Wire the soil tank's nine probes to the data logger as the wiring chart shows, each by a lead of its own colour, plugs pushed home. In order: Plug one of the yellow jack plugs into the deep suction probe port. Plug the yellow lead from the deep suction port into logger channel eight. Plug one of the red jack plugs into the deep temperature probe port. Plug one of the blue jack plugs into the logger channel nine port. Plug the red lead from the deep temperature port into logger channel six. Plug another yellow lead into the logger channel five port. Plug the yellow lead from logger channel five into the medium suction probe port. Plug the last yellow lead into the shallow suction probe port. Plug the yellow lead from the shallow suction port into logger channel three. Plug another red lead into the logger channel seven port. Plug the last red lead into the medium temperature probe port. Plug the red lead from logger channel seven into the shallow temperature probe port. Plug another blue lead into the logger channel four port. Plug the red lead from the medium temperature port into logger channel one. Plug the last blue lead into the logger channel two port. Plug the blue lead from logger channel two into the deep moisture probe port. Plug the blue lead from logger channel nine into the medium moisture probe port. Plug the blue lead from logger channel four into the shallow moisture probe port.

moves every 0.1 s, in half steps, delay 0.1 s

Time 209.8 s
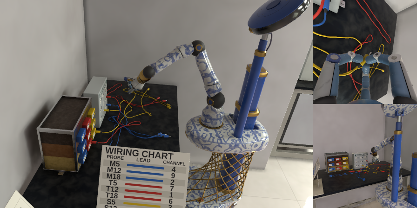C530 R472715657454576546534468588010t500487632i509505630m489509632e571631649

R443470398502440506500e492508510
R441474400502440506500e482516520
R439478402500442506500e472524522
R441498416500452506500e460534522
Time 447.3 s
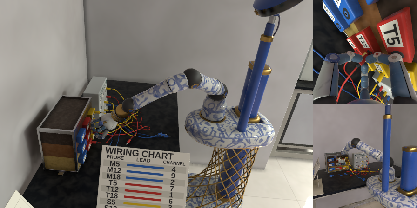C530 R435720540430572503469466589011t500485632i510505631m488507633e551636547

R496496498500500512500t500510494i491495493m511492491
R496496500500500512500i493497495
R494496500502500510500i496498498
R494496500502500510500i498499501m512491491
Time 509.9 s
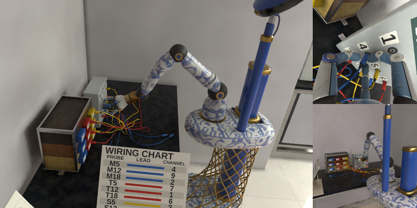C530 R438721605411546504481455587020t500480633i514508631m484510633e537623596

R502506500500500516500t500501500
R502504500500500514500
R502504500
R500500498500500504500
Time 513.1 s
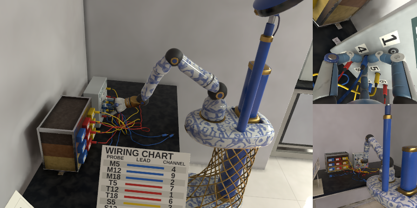C530 R435722606406533504487453587018t500482632i515508631m484508631e533629596

Ri503502501m499501500
hold
R504498500i501501501
R520490500
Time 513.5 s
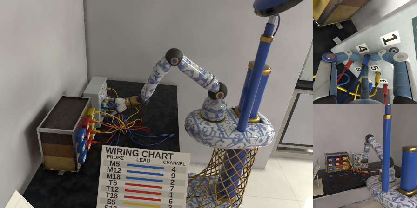C530 R436722605406534504487453587026t500479633i519511633m482511632e533628596

R538480498i499500500
R548464498i499499499
R552450500500502498500
R556440512500506484500
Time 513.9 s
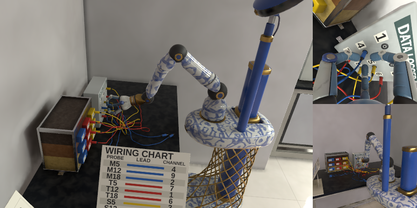C530 R445715605406534505487453587026t500479633i519511633m482511632e540620596

R560438524498510470500
R558448538496514456500i499500500
R554462544496518446500
R552468546492520440500
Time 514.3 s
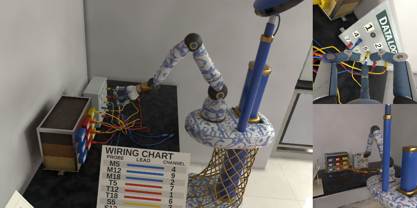C530 R458705612420559512483459590026t500479633i518511632m482510632e560604597

R554470548490520440500
R558478560488528444500
R560490574486536452500e506498490
R558510590488548468500e490504498
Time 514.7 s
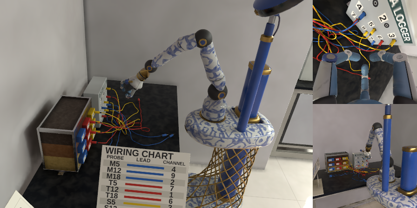C530 R469702621447584515485473595025t500479633i518511632m482510632e567601595

R557526606494558482500e480510494
R555538606498562494500e470516486
R553544606502562500500e462522484
R553544608504562500500
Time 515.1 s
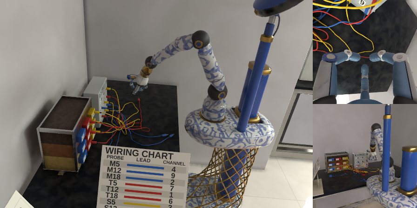C530 R482708643465590528522479595025t500479633i518511632m482510632e563602595

R553544608504562500500
R551546608504564502500
R547552602506562502500
R534568576508554502500
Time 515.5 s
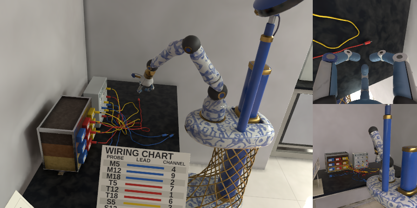C530 R494718666481589542562477575025t500479633i518511632m482510632e553609593

R520580548510546502500
R508576524510532502500
R500556508508518502500
R500530500504508500500
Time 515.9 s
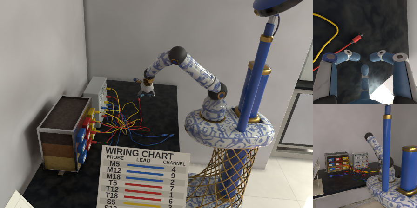C530 R498733675494586551581474553025t500479633i518511632m482510632e537624591

R500510500
hold
R500500500
R498500500
R486508506
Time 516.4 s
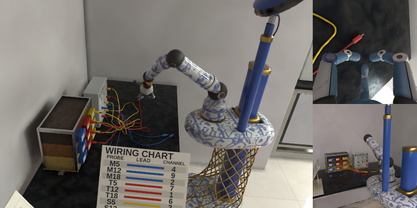C530 R498736675495585552582474551025t500479633i518511632m482510632e534628589

R472516514500498500500
R460522518500496502500
R456526518500496502500
R464530516
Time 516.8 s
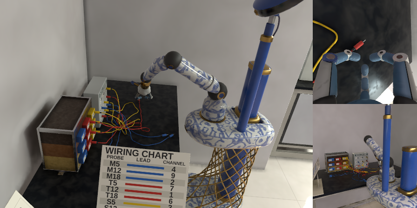C530 R492740678494586551581474552025t500479633i518511632m482510632e529634593

R474530512500498500500
R488528506
R496524502500498502500t500503499i498498500m502499500
R500514500t500505499i496497500m504498500
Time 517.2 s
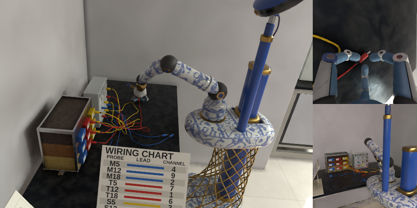C530 R488746680494586551581474553025t500479633i518511632m482510632e526639595

R500508500t500505500m504498500
Rt500504500i496498500m504498500
R500502500t500503500i496498500m504497500
Rt500499499i498499499m501499499
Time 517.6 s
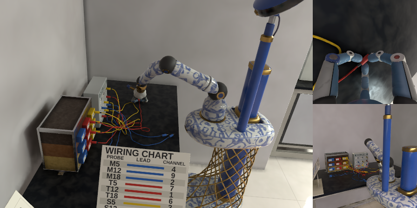C530 R487748680493586551581475554016t500485632i514508633m486509632e526640596

Rt500501498i496498497m503498497
hold
Rt500502499i496498498m503498498
hold
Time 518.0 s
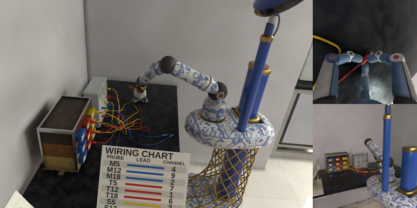C530 R487748681493585551581475554013t500485631i512507631m487508631e526640596

Rt500502499i498499500
R500498500
R502478498m503497498
R502450496500496500500i500500501m502498498
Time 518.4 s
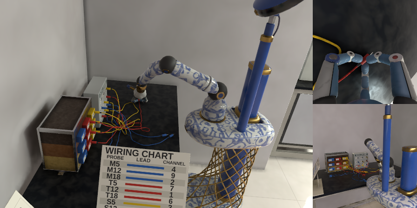C530 R487747680493586551581475554011t500485631i510506630m488508631e526640596

R500422484500488500500t500501500i502501502m501498499
R500406474498478498500
R500398466498472498500t500502499i500500501m502497499
R500394460500468498500t500503498i498499499
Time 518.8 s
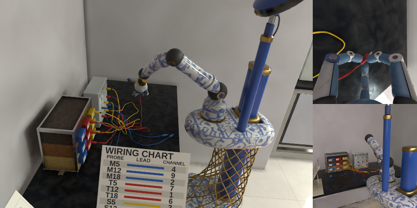C530 R487727675485586549572475565012t500485632i512506632m488507632e537623593

R498398452500466498500i497498498m503497498
R496402440500460498500t500504498i497498498
R494416428502456500500i498499499m504496497
R488428418502452502500i499500500
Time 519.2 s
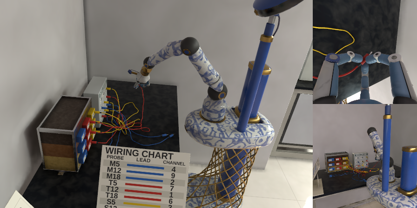C530 R485708665474586545553474581010t500485632i509505630m487508632e551611591

R484440408502448502500
R483448404502446502500
R481450398502446502500
R477452398502448502500
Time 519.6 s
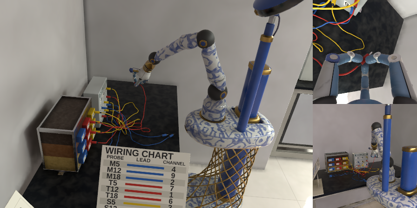C530 R481695645457584533520473594010t500486632i509505630m487508632e569600592

R471460396504446506500i501500501
R461470398504448508500
R445492398502454512500
R427516402502462516500
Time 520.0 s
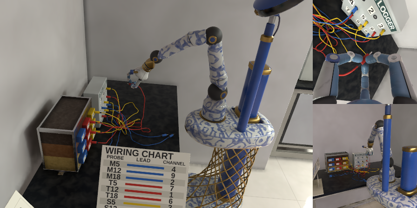C530 R474688622444581517485470594010t500486632i509505631m488508632e579596595

R420536416502470520500
R414546428502476520500
R420552452500484514500
R426552470498490508500
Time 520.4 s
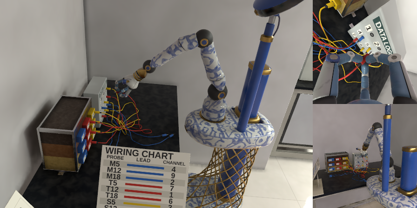C530 R454697605432573506470465589011t500486632i510505631m488508632e563603595

R440544488498494506500
R456534496t500504497i500501501m504495496
R474520500
hold
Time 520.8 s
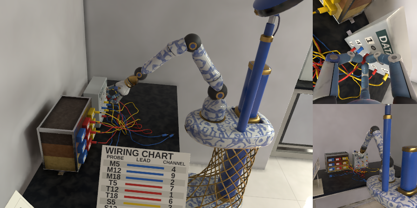C530 R444705604430571504469465588011t500486632i510506631m488508632e553609598

Rt500503498i501501501m503496497
Rm502496498
hold
hold
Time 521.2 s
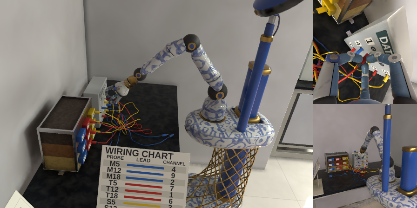C530 R444705604430571504469465588011t500486632i510506632m488508632e553609598

hold
R488504502500500498500
R478508504
R480510504500502498500
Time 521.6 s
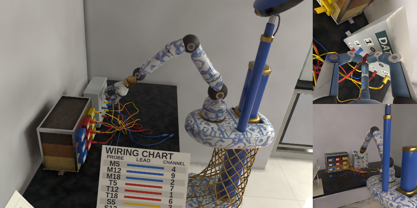C530 R443705604430571504469465588011t500486632i511506632m488508632e552609598

R488508506
R492508506500500500500
R492508506
R494502502
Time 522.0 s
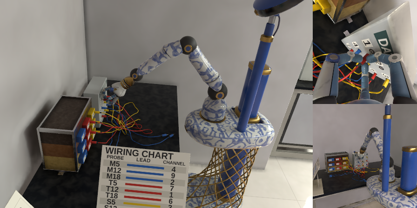C530 R440707605431572504469465589011t500486632i511506632m488507632e549612598

R496496500
R496496500
R496496500
Ri500499500m503497497
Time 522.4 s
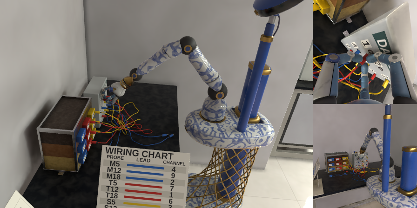C530 R439707605431572504469465588012t500485632i511506632m487507632e548612598

Ri497498498m504497497
Rt500504498i498498498
hold
Rt500505497i498499499m506496496
R498498498500500504500t500508495i494497496m509494493
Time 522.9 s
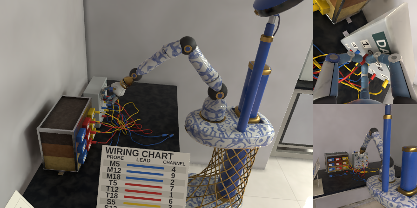C530 R439707605431572504469465588011t500486632i509505631m487507632e548612598

R496498498500500510500t500510493i492496494m512492491
R496498500500500512500i493496495
R494496500500500510500i496498499m512491490
R494496498500500510500i499499501
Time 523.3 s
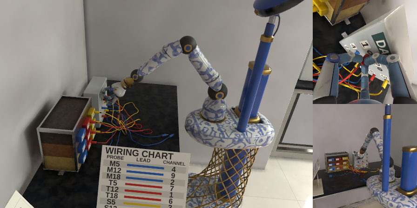C530 R439706605426568504471463588007t500486632i505503627m487507632e548612600

R494496498500500512500i500500502
R494498500500498512500
R494498500500498510500e496502506
R494498500500500506500
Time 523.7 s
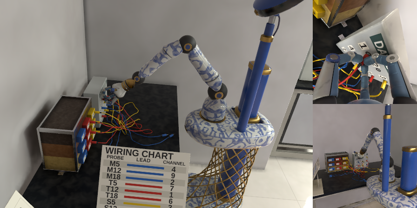C530 R438706605421562504474461588007t500486632i505503628m487507632e548612602

Rt500510492i500500502m512490489
hold
Ri501501503
R496500500t500508494i500500502m509492492
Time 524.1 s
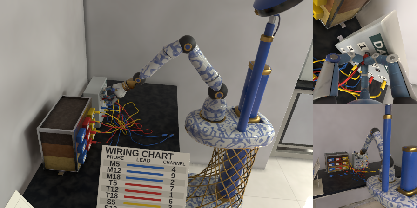C530 R438705605421561504475460588007t500486632i506503628m487507632e548612602

R498498500t500503498i500500501m503497498
R500498500500500502500t500499500i500500499m499500500
R500502500500500508500t500498500i501500499m499501500
R500504500500500512500t500498500i502501499m498501500
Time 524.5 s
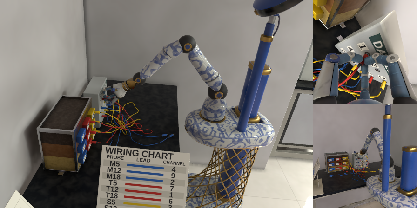C530 R438705605420559504475460588009t500485632i506504629m486507632e548612602

R502506502502500516500t500497500i503502500m498501500
R502506500502500516500t500497500i503502500m497501500
R502508500500500516500m499501500e490510518
R502506500500498518500i505503502
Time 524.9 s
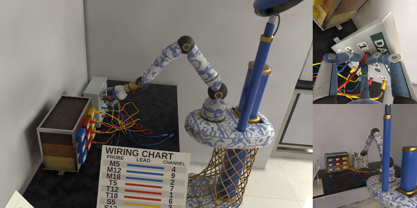C530 R438706605413549505481456588015t500481632i509505628m484509632e546613605

R502506500500498518500i506503503
R502506498500500516500i505503503
R500506498500500516500i503502503
R500504500500500514500i502501502
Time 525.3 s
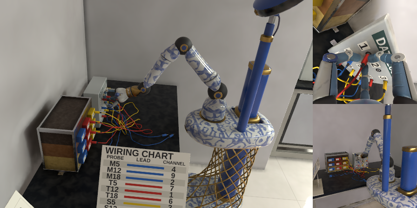C530 R438707605408539505485454588020t500481632i514508631m484509632e544616606

R502502502500500508500
R502500502500500504500
R500500500
Rt500503500i498499500m502499500
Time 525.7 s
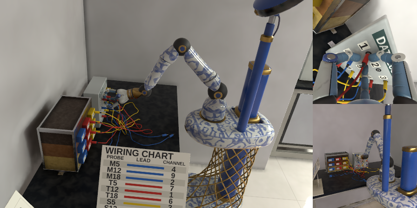C530 R438707605406534505488453587021t500481632i515509632m484509632e542617607

Rt500505500i496498500m504498500
hold
Rt500504500i498499500m504498500
Rt500504501i501500500m504498501
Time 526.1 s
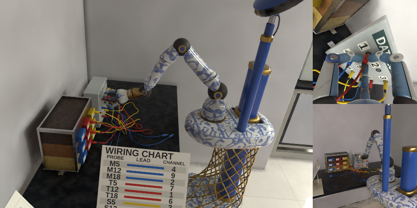C530 R438707605406534505488453587014t500486632i513508633m487507632e542617607

Rt500504500m499500500
Rt500502498i495497497m504498497
Rt500506494i487493491m511494491
Rt500509492i482490486m516491486
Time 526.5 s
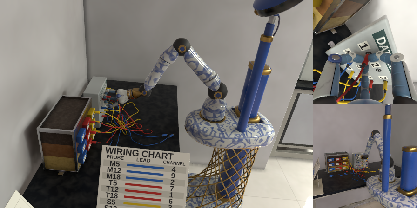C530 R438707605406534505488453587011t500488632i514508633m488507632e542617607

Rt500510493i481490486m516491487
Rt500511492i480489484m517491486
R494504500t500512491i478488481m518490484
R488504502t500513490i477488480m519490483
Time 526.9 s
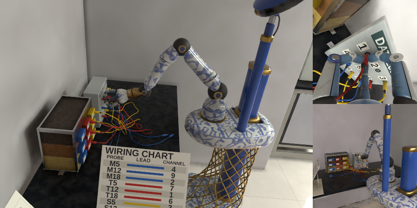C530 R438707605406534505488453587009t500490631i513507632m490505631e542618607

R482504502m519490484
R476504500t500512491i478488482
R470506500
R466506500
